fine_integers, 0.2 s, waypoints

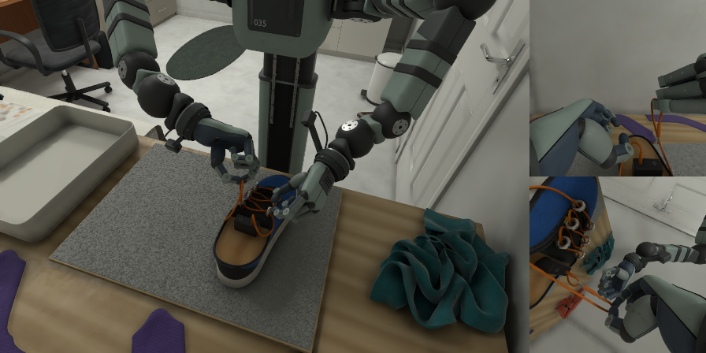R 621 98 223, 71 55 -44, -61 80 1, 0, tips 15 32 91, 16 43 92, 5 37 54, -8 35 48. L 616 148 174, 38 -75 -54, -92 -31 -23, 7, tips 15 -26 91, 15 -54 92, 5 -36 62, -8 -34 55. Base. Camera 939 224 582, -68 -19 -71, -30 95 3
62074,9815,22272,-6521,19443,4149,0,1483,3208,9124,1580,4334,9243,538,3698,5409,-814,3507,4816,61568,14751,17433,19020,-15627,12385,667,1505,-2566,9107,1462,-5352,9176,541,-3635,6209,-809,-3366,5523,0,0,0

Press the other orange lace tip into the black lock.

62132,9849,22879,-6521,19449,4151,0,1458,3815,8808,1668,3748,8909,531,3696,5448,-813,3460,4864,61119,13129,17746,17942,-13612,12849,624,1491,-2560,9107,1535,-5394,9174,539,-3642,6227,-811,-3367,5489,3,-5,-5
